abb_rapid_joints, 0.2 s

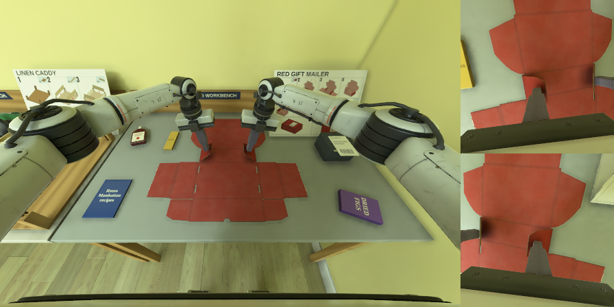R joints 82 12 -89 49 -88 79 -144, 605 -82 57, 0 16 -99, 0 -99 -16, 0. L joints 83 14 -91 50 -86 79 -145, 606 102 58, 0 -15 -99, 0 -99 15, 0. Torso joints 359. Base. Head 0 48. Camera 148 0 527, 67 0 -74, 0 -100 0
T_ROB_R: MoveAbsJ [82.2,12.1,-88.9,48.8,-88.0,79.1,-144.0], vmax, fine, tool0;
T_ROB_R: g_MoveTo 0.0;
T_ROB_L: MoveAbsJ [83.4,14.2,-91.3,49.6,-85.8,78.9,-145.5], vmax, fine, tool0;
T_ROB_L: g_MoveTo 0.0;
Set_torso [359.3];
Set_base [0.0,0.0,0.0];
Set_head [0.0,48.0];

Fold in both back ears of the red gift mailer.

T_ROB_R: MoveAbsJ [80.0,10.6,-89.0,46.6,-88.3,76.7,-145.0], vmax, fine, tool0;
T_ROB_R: g_MoveTo 0.1;
T_ROB_L: MoveAbsJ [81.0,12.9,-91.3,47.5,-86.1,76.5,-146.5], vmax, fine, tool0;
Set_base [-0.1,-0.1,0.0];
Set_head [-0.1,48.0];
